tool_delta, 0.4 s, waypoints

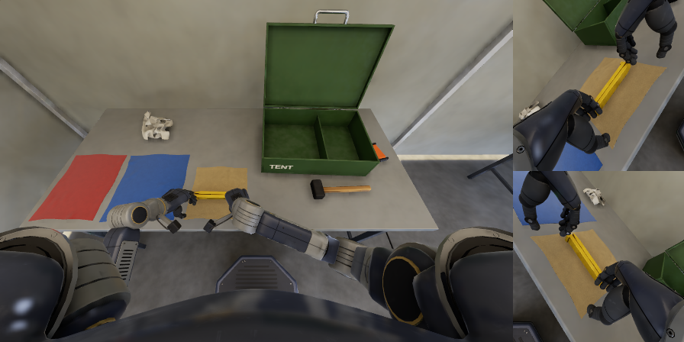R -82 632 237, -1 100 0, -41 0 91, 40, tips 15 19 124, 21 74 125, 3 74 126, -12 74 122, -28 77 109. L -262 633 236, -1 100 0, -41 0 -91, 40, tips 15 -20 124, 21 -74 125, 4 -74 125, -13 -75 122, -28 -77 109. Base. Head 0 57. Camera 704, 0 84 54, 100 0 0

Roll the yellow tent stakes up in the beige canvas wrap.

R474491500500499500501t500500500i500500500m500500500r500500500l500500500 L525487500500500500501t500500500i500500500m500501500r500501500l500500500 B499526501 E501500
